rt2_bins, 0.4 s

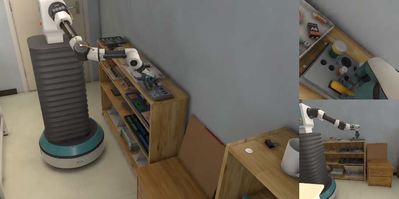R 443 -635 912, 0 0 -100, 100 -2 0, 2, tips 15 35 125, 16 59 126, 7 45 65, -10 42 57, -22 41 52. Base. Camera -223 -2069 1723, 37 78 -50, 91 -42 3

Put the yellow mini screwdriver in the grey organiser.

0 128 128 128 128 128 128 246 127 119 130 127 136 130 128 128 128 128 128 128 128 128 128 128 128 128
